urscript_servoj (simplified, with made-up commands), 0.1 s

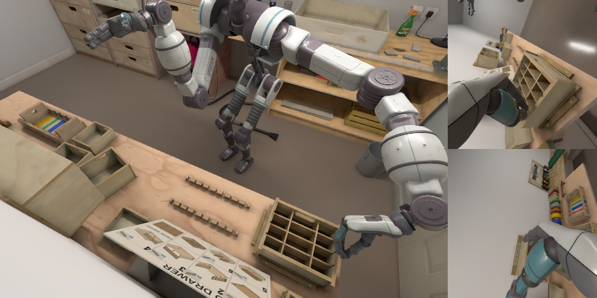R joints 70 -21 -4 132 -11 -91 96, 732 -37 538, 72 69 8, 67 -67 -32, 119, tips 21 -14 152, 30 130 154, 6 130 155. L joints 84 90 -71 52 150 -69 -137, 568 917 131, 54 19 -82, -33 94 0, 0, tips 20 -51 152, 31 -65 155, 6 -65 154. Torso joints 419. Base. Camera 982 757 849, -46 -44 -77, -71 70 3
right: servoj([1.2286, -0.3741, -0.0772, 2.2971, -0.1863, -1.5958, 1.6680])
right: rq_move(0)
right: set_thumb([0.021, -0.014, 0.152])
right: set_index([0.030, 0.130, 0.154])
right: set_middle([0.006, 0.130, 0.155])
left: servoj([1.4694, 1.5697, -1.2325, 0.9077, 2.6223, -1.2030, -2.3924])
left: rq_move(255)
left: set_thumb([0.020, -0.051, 0.152])
left: set_index([0.031, -0.065, 0.155])
left: set_middle([0.006, -0.065, 0.154])
set_torso([0.419])
set_base([0.000, 0.000, 0.0000])

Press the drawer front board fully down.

right: servoj([1.2276, -0.3741, -0.0778, 2.2964, -0.1865, -1.5949, 1.6682])
left: servoj([1.4697, 1.5671, -1.2318, 0.9056, 2.6206, -1.2030, -2.3914])
left: set_thumb([0.021, -0.053, 0.152])
left: set_index([0.030, -0.064, 0.154])
